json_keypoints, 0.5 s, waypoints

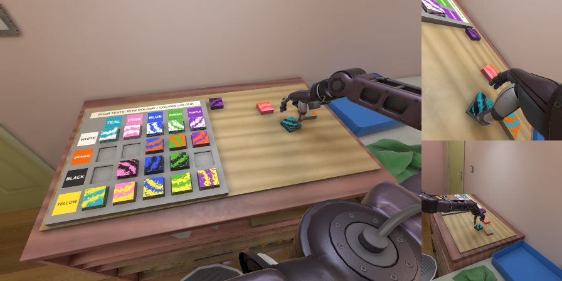R 384 -529 946, 0 0 -100, 100 -6 0, 61, tips 13 2 105, 20 76 105, 5 76 105, -8 34 55, -18 33 50. Base. Head -31 49. Camera 116 -44 1376, 56 -33 -76, -52 -86 0
{"arm": {"points": [384.1, -529.4, 1065.7, 343.8, -526.8, 945.6, 425.0, -531.8, 945.7], "thumb": [12.6, 2.2, 104.6], "index": [19.8, 75.8, 105.5], "middle": [4.9, 76.3, 105.0], "ring": [-8.0, 33.8, 55.5], "little": [-17.8, 33.0, 50.2]}, "base": [0.0, 0.0, 0.000], "head": [-0.545, 0.864]}

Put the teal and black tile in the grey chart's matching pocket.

{"arm": {"points": [377.8, -542.4, 1055.8, 337.6, -538.5, 935.8, 418.4, -545.9, 935.9], "thumb": [12.8, 1.8, 104.7], "index": [19.8, 75.6, 105.5], "middle": [4.9, 76.1, 105.0], "ring": [-8.0, 34.2, 55.1], "little": [-17.5, 33.1, 50.0]}, "base": [-0.2, -0.3, 0.000]}
